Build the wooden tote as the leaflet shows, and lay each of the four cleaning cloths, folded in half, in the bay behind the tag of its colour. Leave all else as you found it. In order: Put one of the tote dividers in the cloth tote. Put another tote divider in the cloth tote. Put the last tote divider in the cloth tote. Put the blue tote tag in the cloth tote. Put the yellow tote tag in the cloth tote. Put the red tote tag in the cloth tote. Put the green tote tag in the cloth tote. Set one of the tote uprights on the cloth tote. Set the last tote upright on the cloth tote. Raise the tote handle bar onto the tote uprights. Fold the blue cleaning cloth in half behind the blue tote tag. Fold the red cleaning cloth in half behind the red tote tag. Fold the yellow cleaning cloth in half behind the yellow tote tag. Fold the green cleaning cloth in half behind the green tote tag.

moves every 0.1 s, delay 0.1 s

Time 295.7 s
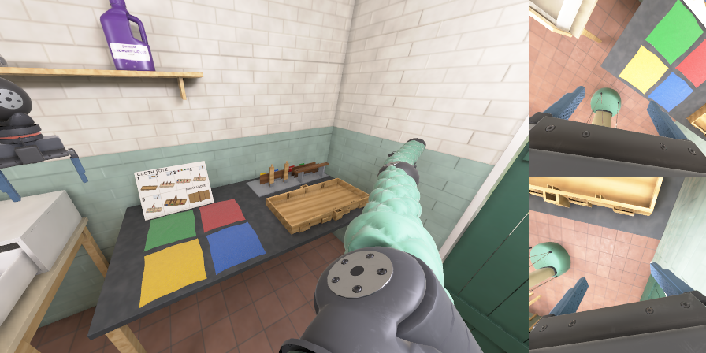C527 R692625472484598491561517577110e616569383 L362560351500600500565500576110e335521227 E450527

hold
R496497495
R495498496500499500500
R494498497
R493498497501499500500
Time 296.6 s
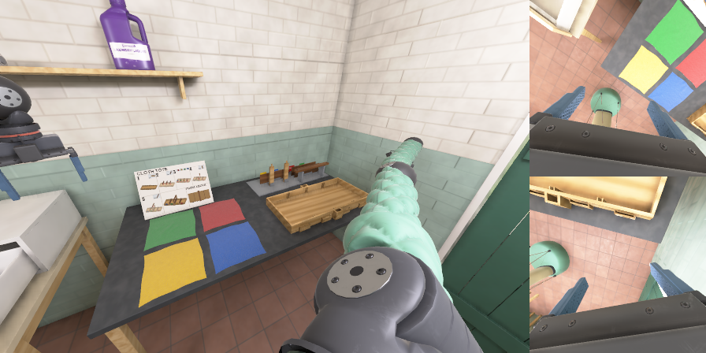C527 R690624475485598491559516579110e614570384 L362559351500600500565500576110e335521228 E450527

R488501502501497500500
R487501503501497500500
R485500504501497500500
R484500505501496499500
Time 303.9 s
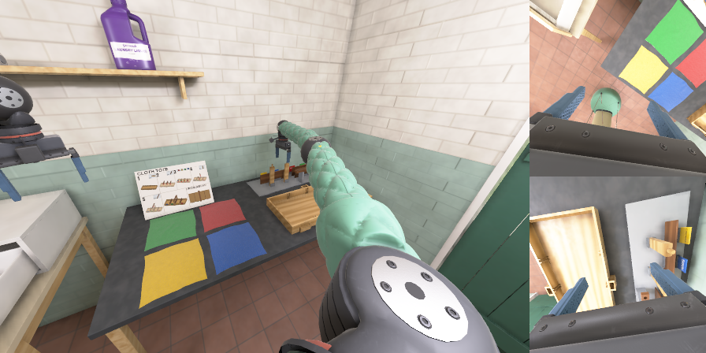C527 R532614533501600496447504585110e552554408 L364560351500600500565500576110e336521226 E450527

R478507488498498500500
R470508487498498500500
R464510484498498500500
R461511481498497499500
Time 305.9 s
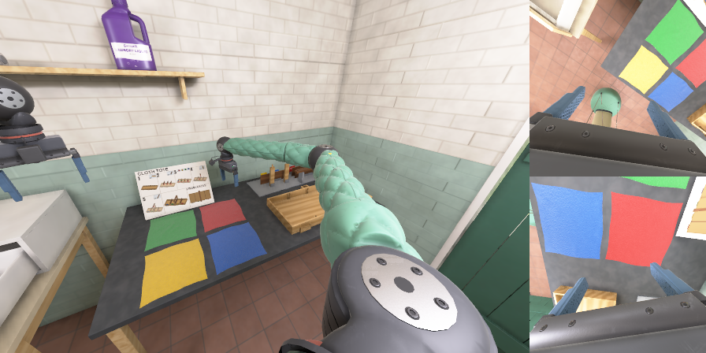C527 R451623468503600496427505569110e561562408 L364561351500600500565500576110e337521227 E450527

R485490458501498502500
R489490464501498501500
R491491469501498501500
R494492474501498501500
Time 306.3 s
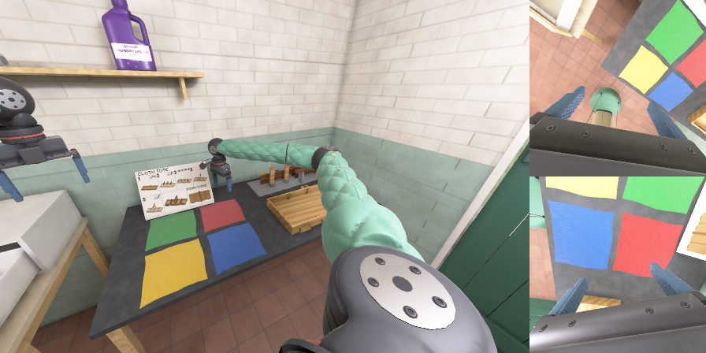C527 R445620453501600499425502566110e563562407 L364561351500600500565500576110e336521227 E450527

R496494480501499501500
R497495487
R499497493
R500498497
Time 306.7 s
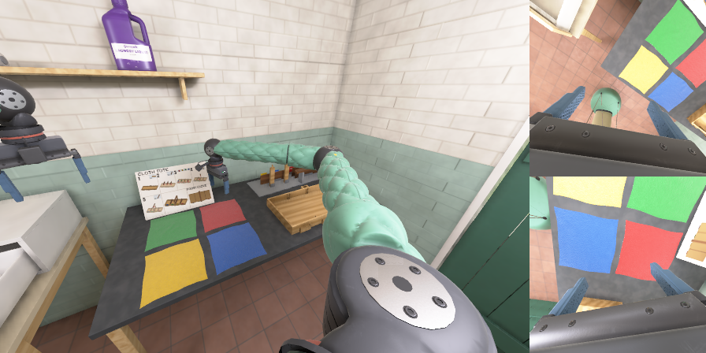C527 R443618446500600500424500565110e565562407 L364561351500600500565500576110e337521228 E450527

hold
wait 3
R500497498
R501496497
R501496497
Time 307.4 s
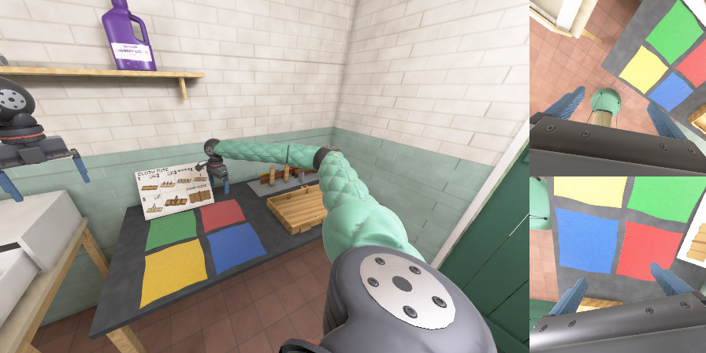C527 R443618446500600500424500565110e565562407 L364561351500600500565500576110e337521227 E450527

hold
R500497498
hold
hold
B500499500
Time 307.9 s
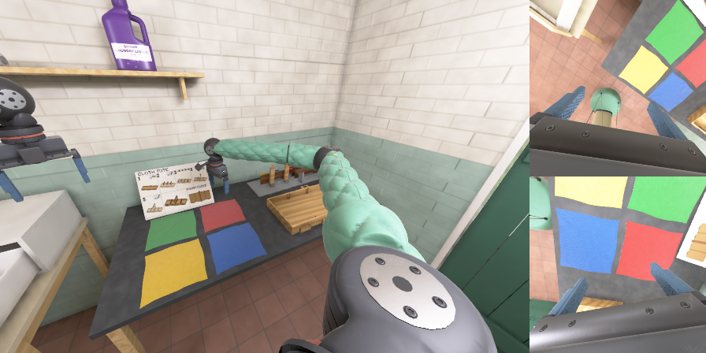C527 R443618445500600500424500565110e565562407 L364561351500600500565500576110e337521227 E450527

B502496499
B503492497
B505488495
B507484494
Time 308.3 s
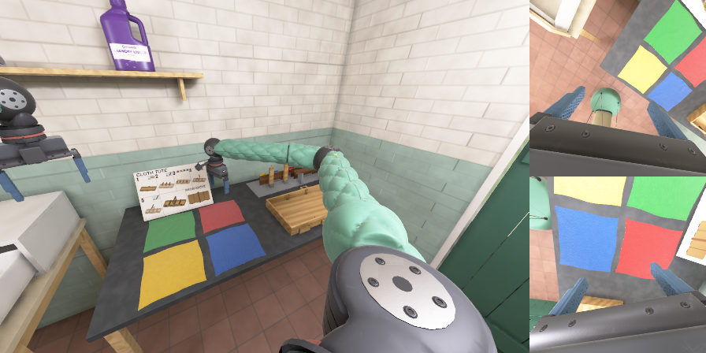C527 R444617446500600500424500565110e565562407 L364561352500600500565500576110e337521228 E450527

B509479493
B510475491
B511472489
B513468488
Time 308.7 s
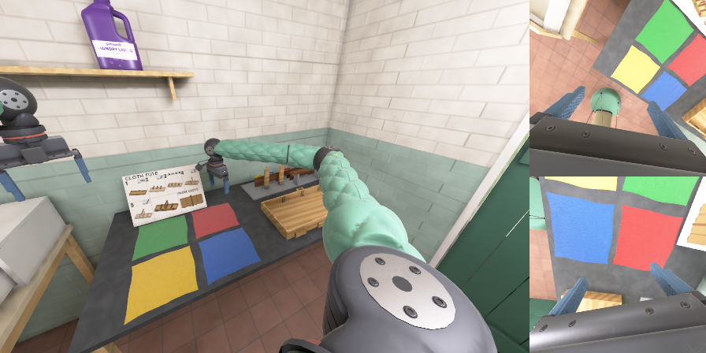C527 R444618446500600500424500565110e564562406 L364561352500600500565500576110e337521226 E450527

B514465487
B515461486
B516459485
B518455484
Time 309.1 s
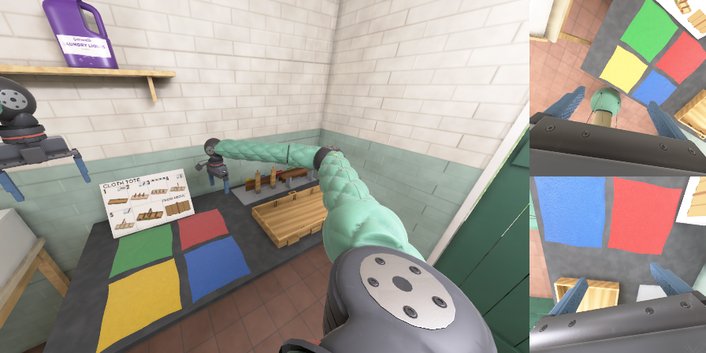C527 R444618446500600500424500565110e564562405 L364561352500600500565500576110e336521225 E450527

B519453482
B520451482
B520449481
B521447480
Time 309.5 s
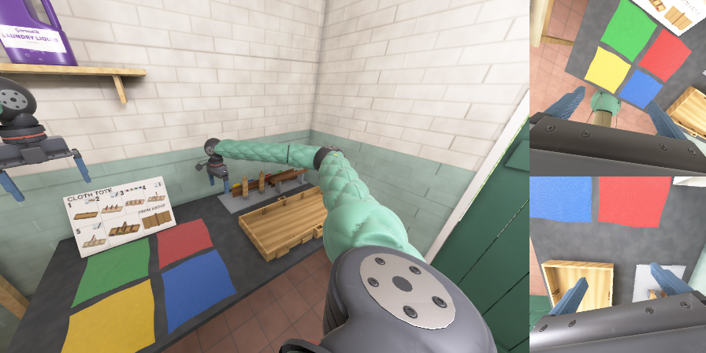C527 R443618446500600500424500565110e563562404 L364561351500600500565500576110e336521224 E450527

B521445480
B522445480
B522444480
B522444479
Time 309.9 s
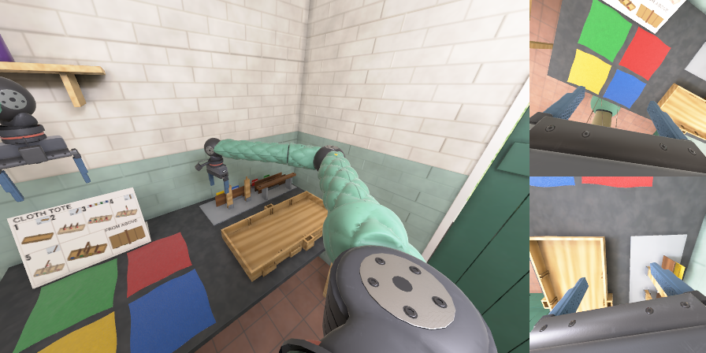C527 R443618446500600500424500565110e563562404 L364561351500600500565500576110e336521224 E450527

B522443479
B522444479
B522445480
B522444479
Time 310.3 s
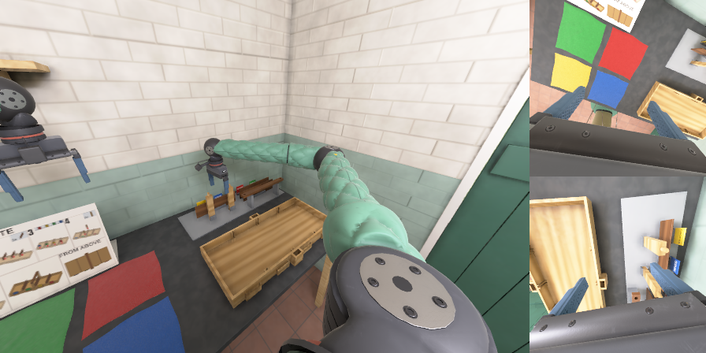C527 R443618445500600500424500565110e563562404 L364561351500600500565500576110e336521223 E450527

B521447481
B520448481
B519451482
B519453482
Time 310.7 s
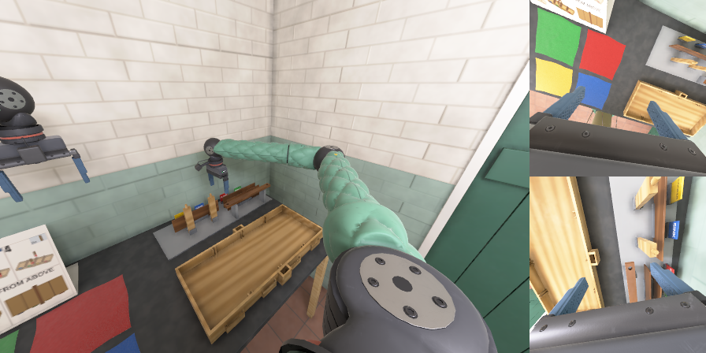C527 R443618445500600500424500565110e563562404 L364561351500600500565500576110e336521223 E450527

B518456484
B517456484
B516460486
B515463486
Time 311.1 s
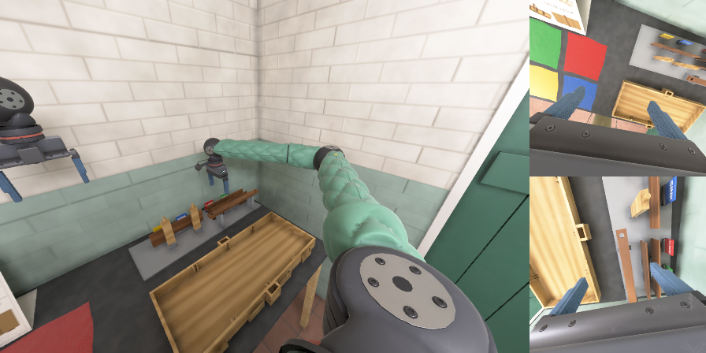C527 R443618445500600500424500565110e563562405 L364561351500600500565500576110e336521224 E450527

B513467488
B512471489
B510475491
B509478492
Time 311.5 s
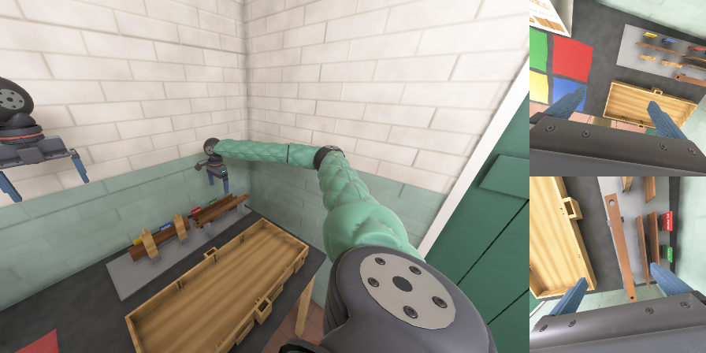C527 R443618445500600500424500565110e563562405 L364561350500600500565501576110e336521224 E450527

B507482494
B506487495
B504491496
B502495498
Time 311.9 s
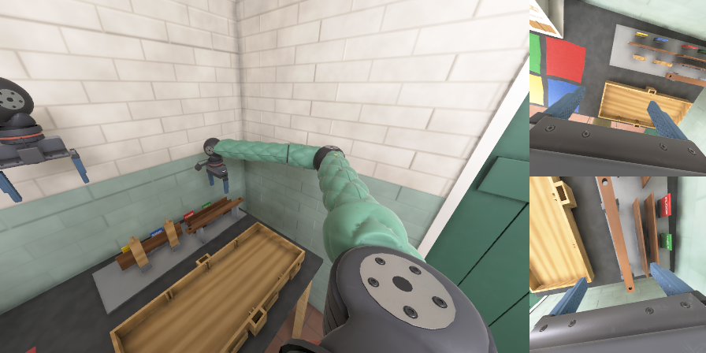C527 R443618445500600500424500565110e565562406 L364561351500600500565500576110e336521226 E450527

hold
hold
hold
hold
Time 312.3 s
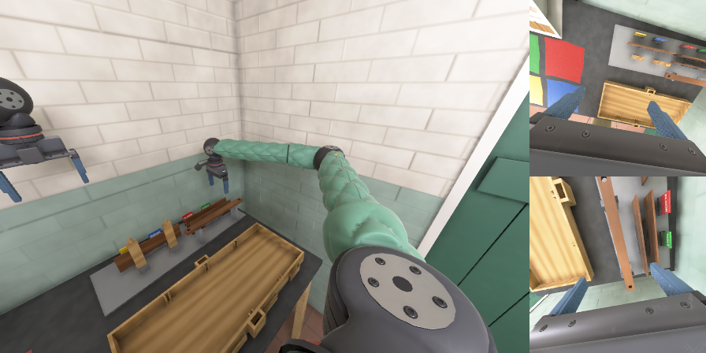C527 R443617445500600500424500565110e565562407 L364561351500600500565500576110e336521227 E450527

hold
L501499499 E502502
E519513
E548534
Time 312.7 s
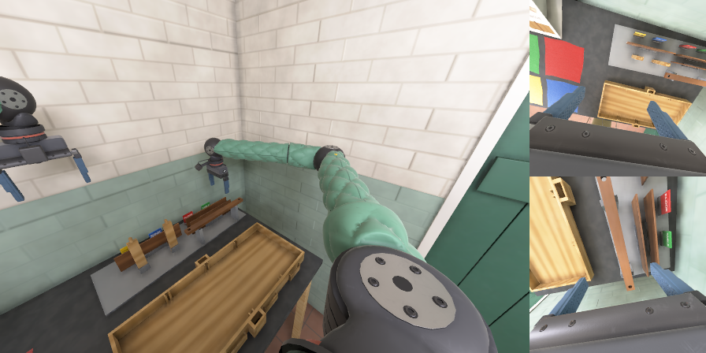C528 R444618446500600500424500565110e566562406 L365561352500600500565500576110e337521228 E450527

E580556
E600571
E600571
E576554
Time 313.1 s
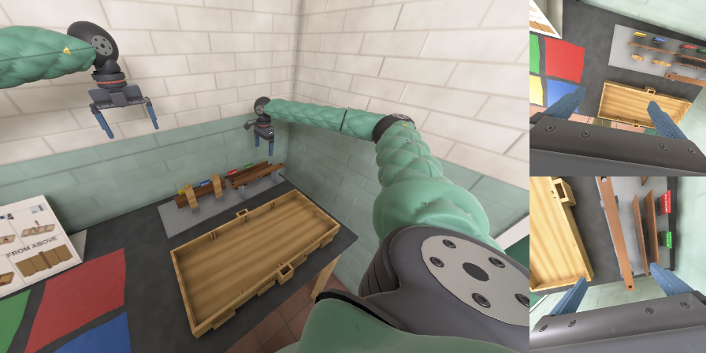C540 R513613454500600500448500585110e617557380 L409556388500600500585500552110e344517279 E468539

hold
hold
hold
hold
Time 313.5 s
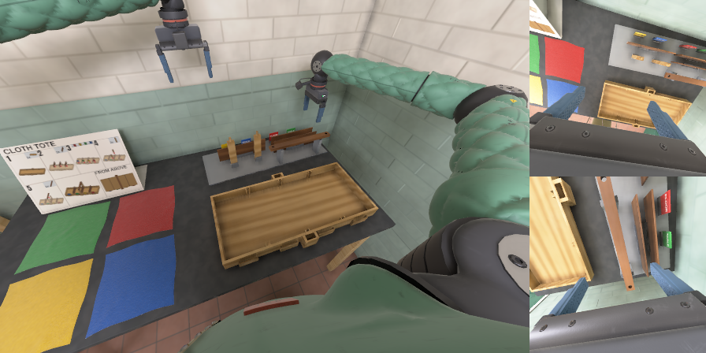C548 R558610448500600500466500594110e645555354 L443554405500600500594500534110e357514312 E480548

hold
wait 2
R498501500500500500496
R497504503500500500487
R496510506
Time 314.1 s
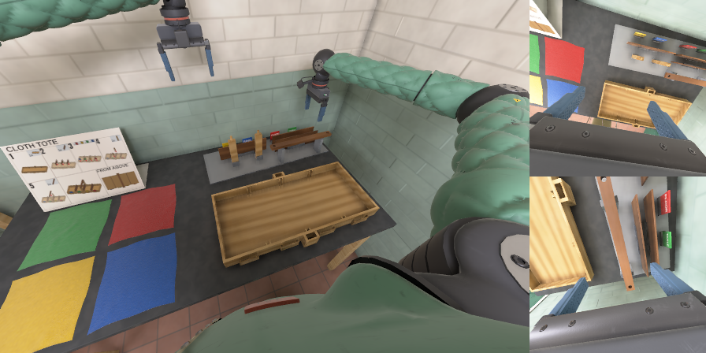C549 R559611448500600500467500594106e645555354 L443554406500600500594500534110e358514312 E480548

R495514509500500500487
R493520513500499500500
R492523515501499500487
R492525516
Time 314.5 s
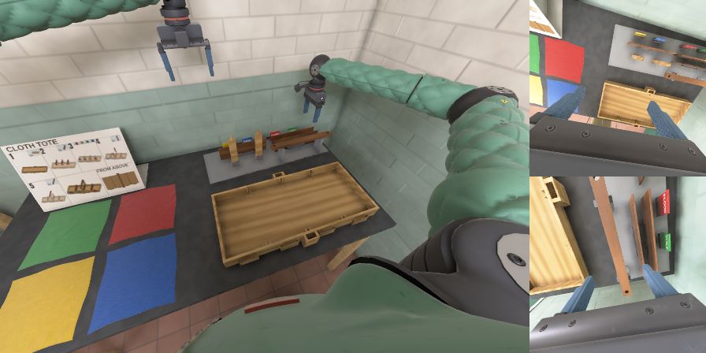C549 R557617453500600499466501594084e642557357 L443554406500600500594500534110e358514312 E480548

R492524516501500500487
R492525516e475512517
R492525516500499500487e474512517
R493524516e473512517
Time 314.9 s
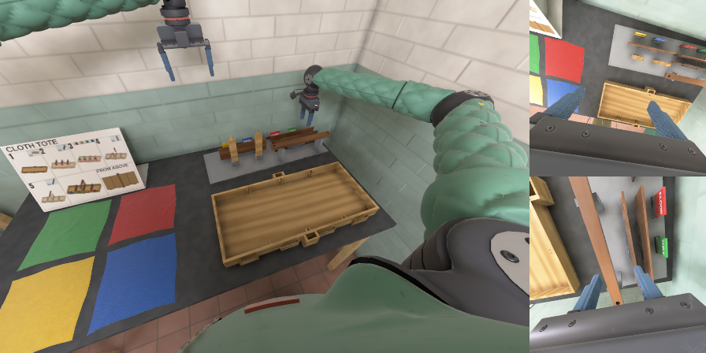C549 R554628460500600500466500594058e635561361 L443554406500600500594500534110e358514312 E480548

R492525516501499500491e472513518
R493521514
R494516511501500500496
R496511507
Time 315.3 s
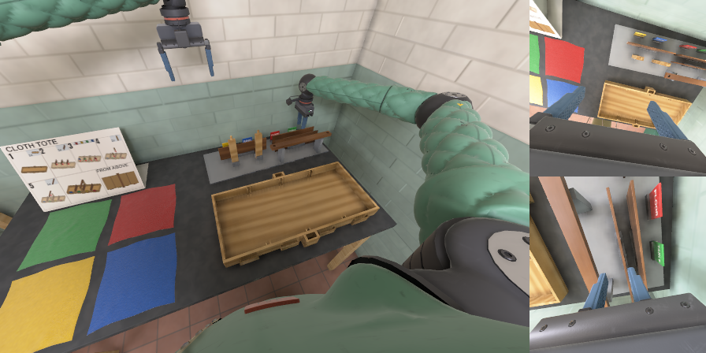C549 R551639467500600500465500594032e628565366 L444553405500600500594500534110e358513312 E480548

R496507504
R498502502
hold
R500498499
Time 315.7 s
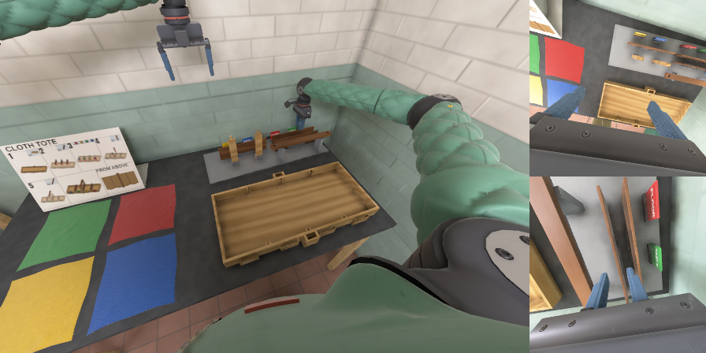C549 R550642469500600500465500594032e626566367 L444553405500600500594500534110e358513312 E480548

hold
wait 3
R500498499
hold
hold
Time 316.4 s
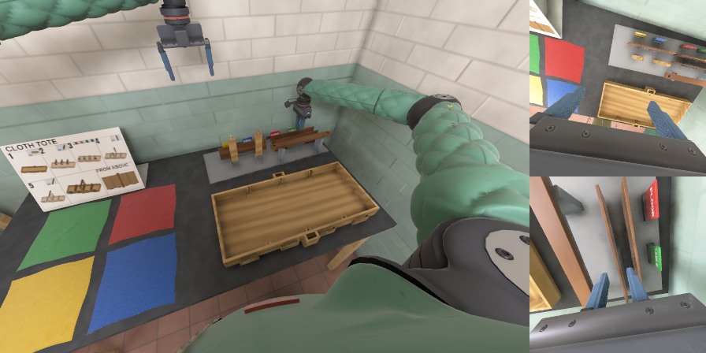C549 R550643470500600500465500594032e626566367 L444553405500600500594500534110e358513312 E480548

hold
R499501498
R499505498
R499510498
R499514498500499500497
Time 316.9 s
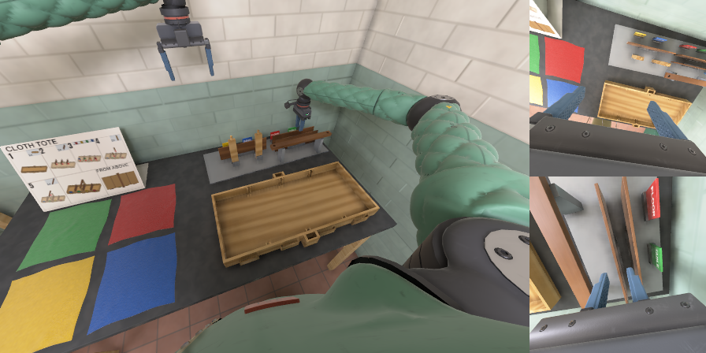C549 R550644470500600500465500594032e625567368 L444553405500600500594500534110e358513312 E480548

R499518498
R499521498
R498523498
R498524497500500499497
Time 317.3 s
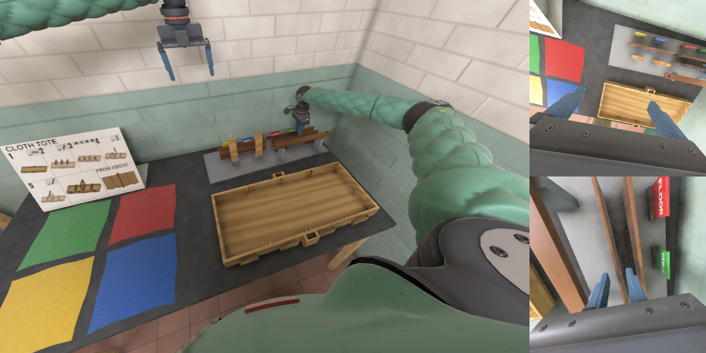C549 R550653469500600500464500593029e624570368 L444553405500600500594500534110e358513312 E480548

R498520498e483511507
R499517498
R500511498
R500507498
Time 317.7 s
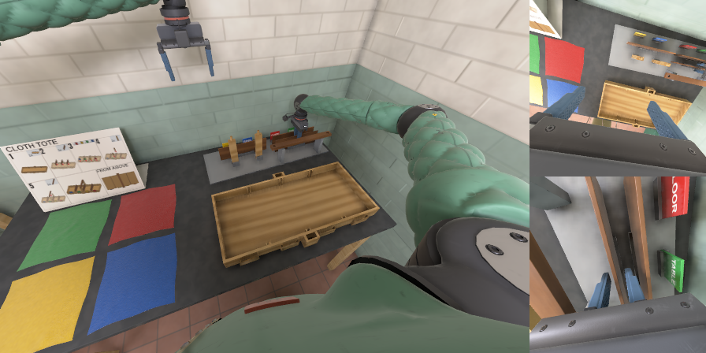C549 R550662469501600500464501593026e622574368 L444554405500600500594500534110e358514312 E480548

hold
R499499499
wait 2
R499498498500500500474
hold
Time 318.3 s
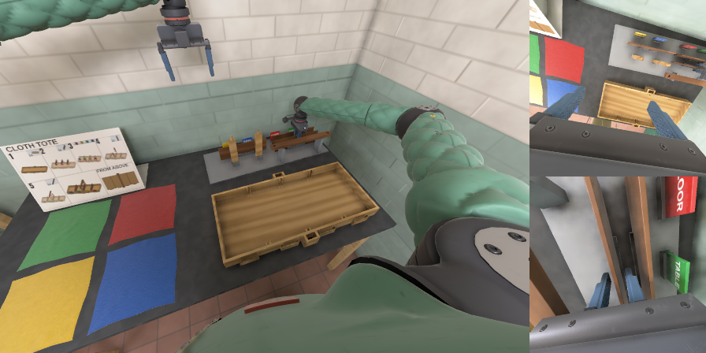C549 R550664469501600500464500593026e622575368 L444554405500600500594500534110e358514312 E480548

hold
R500497499
hold
hold
hold
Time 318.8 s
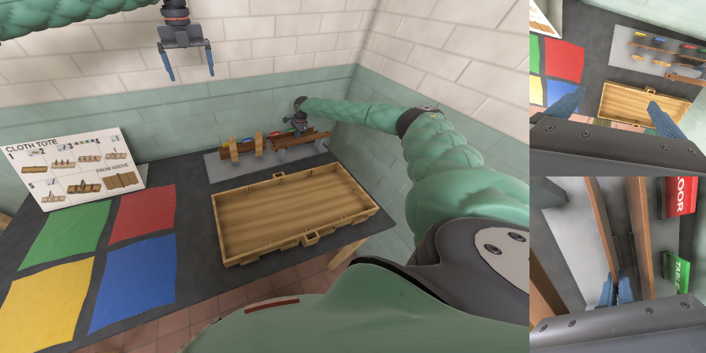C549 R550664469500600500464501593005e622575368 L444554405500600500594500534110e358514312 E480548

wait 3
R499493499
R499488499
R500480499
R500473498
R500464498
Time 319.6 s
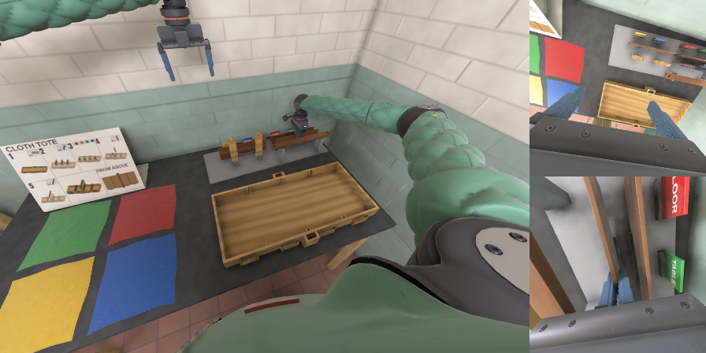C549 R550660469500600500464500593005e622574368 L444554405500600500594500534110e358514312 E480548

R499460498e496487504
R500457499e495485505
R499457499500500501500
R499459497
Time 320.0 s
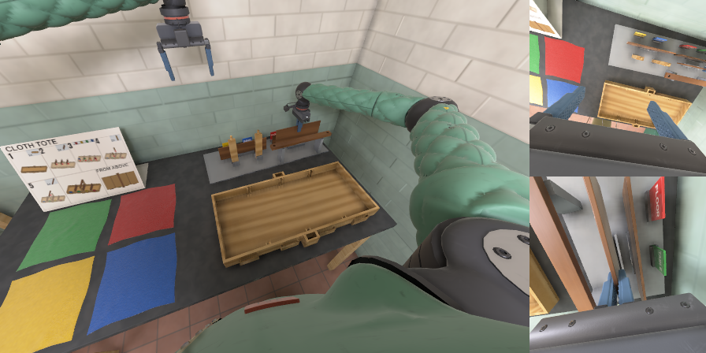C549 R550645469500600500464500593005e625567368 L444553405500600500594500534110e358513312 E480548

R501462495500501500500
R502467489500502500500
R504476481500504500500
R507486471500506500500e513495492
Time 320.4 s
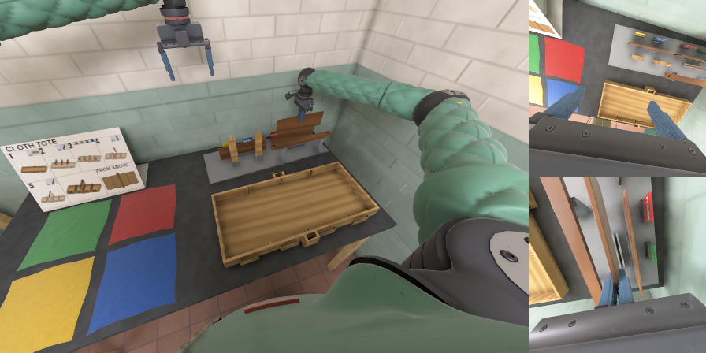C549 R550631467500600500465500594005e628562366 L444554405500600500594500534110e358514312 E480548

R509493464500507500500
R510497460500508500500
R509499460499508500500
R509499460499509500500
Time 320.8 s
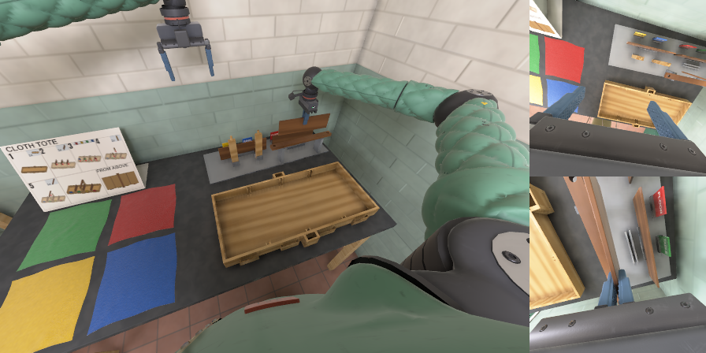C549 R553627454500600501474499597005e639560359 L444554405500600500594500534110e358514312 E480548

R509499460500508500500
R510499460500508500500
R510499459499508500500e516498485
R509498460499508500500
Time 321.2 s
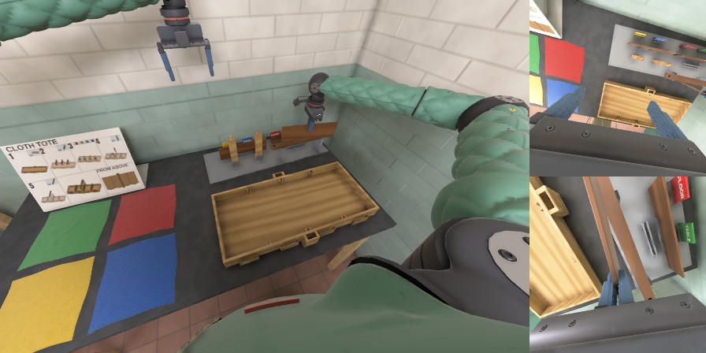C549 R557628438500600501486499599005e649560350 L443554406500600500594500534110e358514312 E480548

R509499459500509500500
R510500460500510500500
R511501461499510500500
R511501460499511500500
